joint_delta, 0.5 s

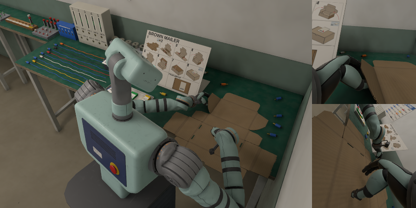R joints 19 37 -23 121 63 -78 -2, 446 -147 30, 29 -5 -95, 46 88 9, 56, tips 12 5 105, 18 73 105, 3 74 105. L joints 41 17 -38 74 -7 -43 125, 651 39 17, 51 -61 -60, -83 -52 -19, 23, tips 13 -22 104, 18 -57 106, 4 -57 105. Torso joints 236. Base. Camera -279 -512 1037, 49 53 -70, 70 -72 -5

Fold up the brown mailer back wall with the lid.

R506509465481524486430500t500500500i500500500m500500500 L502499500496500501500500t500499500i500500500m500501500 B500500500
